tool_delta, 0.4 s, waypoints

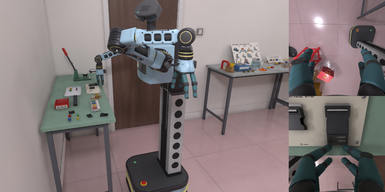R -396 567 1814, 0 100 0, -30 0 95, 24, tips 20 -19 131, 19 21 131, -19 20 131, -19 -20 131. L 166 294 845, 0 100 0, -30 0 95, 112, tips 19 66 131, 19 -66 131, -19 -66 131, -19 66 131. Base. Camera 590, 0 36 93, 100 0 0

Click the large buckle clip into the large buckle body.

R498500501500500500501t500499500i500499500m500500500r500499500 L499500500 B499500499
